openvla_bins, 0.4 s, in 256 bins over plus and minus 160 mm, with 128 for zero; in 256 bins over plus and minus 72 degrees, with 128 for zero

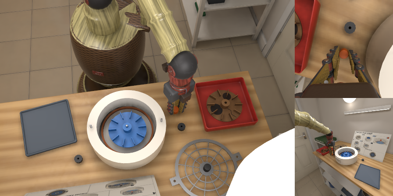R 102 37 1108, 0 47 88, -85 46 -24, 24. Camera 1025, 0 -47 -88

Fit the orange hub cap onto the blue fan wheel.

127 106 86 128 128 128 31
